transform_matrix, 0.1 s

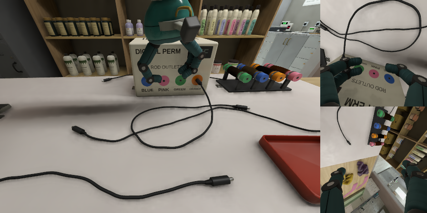R 452 -339 280, 70 -15 -70, 66 49 56, 126, tips 0 -75 146, 12 74 147, -12 74 147. L 465 40 85, 20 -6 -98, -44 89 -15, 46, tips 0 32 129, 12 -31 130, -12 -31 130. Base. Head 11 35. Camera 194 16 194, 80 15 -58, 19 -98 0
right matrix: -0.259 0.665 0.701 0.452 0.857 0.493 -0.151 -0.339 -0.446 0.562 -0.697 0.280; gripper: 0.126; thumb: 0.000 -0.075 0.146; index: 0.012 0.074 0.147; middle: -0.012 0.074 0.147
left matrix: -0.876 -0.439 0.200 0.465 -0.459 0.886 -0.064 0.040 -0.149 -0.147 -0.978 0.085; gripper: 0.046; thumb: 0.000 0.032 0.129; index: 0.012 -0.031 0.130; middle: -0.012 -0.031 0.130
base: 0.000 0.000 0.000
head: 0.188 0.619

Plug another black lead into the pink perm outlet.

right matrix: -0.257 0.665 0.701 0.452 0.857 0.492 -0.153 -0.339 -0.447 0.561 -0.697 0.280
left matrix: -0.771 -0.600 0.212 0.437 -0.623 0.780 -0.058 0.090 -0.131 -0.177 -0.975 0.084
